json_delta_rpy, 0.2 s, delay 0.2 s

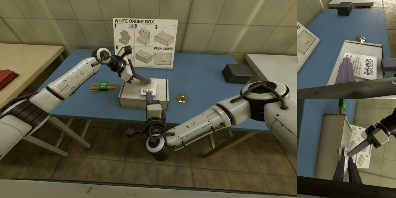R 492 20 111, 96 15 -25, 26 -1 97, 12. L 605 28 102, 25 -68 -69, -94 -34 -1, 0. Base. Head 3 52. Camera 144 4 528, 62 3 -78, 5 -100 0

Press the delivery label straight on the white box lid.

{"right": {"position": {"x": -4.9, "y": -47.8, "z": 13.9}, "rotation": {"roll": 0.0, "pitch": 0.2, "yaw": 0.3}, "grip": 0.36}, "left": {"position": {"x": -17.9, "y": 0.6, "z": 2.2}}}
